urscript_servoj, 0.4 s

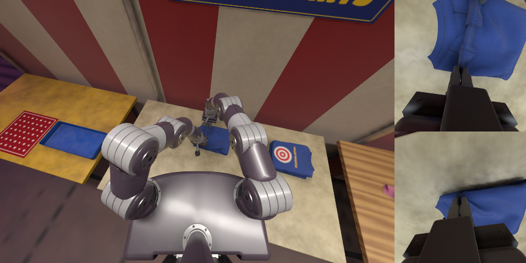R joints -12 78 15 49 0 38 28, 557 -82 49, 0 0 -100, -27 -96 0, 8. L joints -29 34 86 35 34 11 -17, 409 -34 53, 18 -22 -96, -25 -95 17, 7. Torso joints 854. Base. Head 0 60. Camera 10 0 912, 50 0 -87, 0 -100 0
servoj([-0.2132, 1.3681, 0.2545, 0.8561, 0.0029, 0.6614, 0.4834]) # right
rq_move(234) # right
servoj([-0.5117, 0.5873, 1.5066, 0.6177, 0.5899, 0.1911, -0.2961]) # left
rq_move(236) # left
set_torso([0.854])
set_base([0.000, 0.000, 0.0000])
set_head([0.0014, 1.0493])

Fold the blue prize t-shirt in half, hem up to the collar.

servoj([-0.2305, 1.4432, 0.2240, 0.7899, 0.0047, 0.6795, 0.4988]) # right
rq_move(236) # right
servoj([-0.4764, 0.6504, 1.5075, 0.5744, 0.6808, 0.1807, -0.4211]) # left
set_torso([0.853])
